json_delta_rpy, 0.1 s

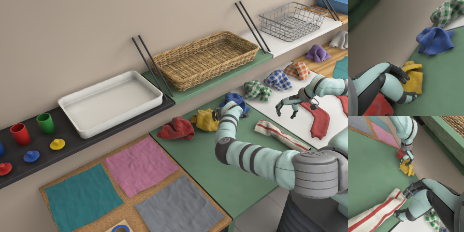R 438 -199 142, 0 0 -100, 89 46 0, 41, tips 12 13 105, 18 66 105, 4 66 106. L 649 2 64, 14 -4 -99, -96 26 -15, 32, tips 13 -17 104, 18 -62 105, 3 -62 105. Base. Camera -129 776 1028, 63 -43 -65, -58 -81 -4

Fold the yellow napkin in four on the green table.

{"right": {"position": {"x": -1.8, "y": -0.4, "z": 0.4}, "rotation": {"roll": 0.2, "pitch": -0.1, "yaw": -1.0}}, "left": {"position": {"x": 6.3, "y": -2.7, "z": -8.1}, "rotation": {"roll": -0.1, "pitch": -0.4, "yaw": 0.5}, "grip": 0.41}}
